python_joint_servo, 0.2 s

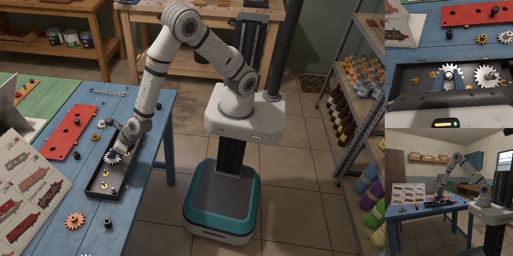R joints 41 38 119 -108 25 -37, 423 -437 69, 9 -61 -78, -99 -15 0, 21. Torso joints 551. Base. Camera 1042 67 898, -70 -19 -68, -27 96 1
arm.servo_j([0.720, 0.671, 2.075, -1.889, 0.437, -0.640])
arm.gripper.move(0.021)
torso.move(0.551)
base.move(0.000, 0.000, 0.000)

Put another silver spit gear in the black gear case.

arm.servo_j([0.714, 0.683, 2.076, -1.906, 0.451, -0.619])
arm.gripper.move(0.009)
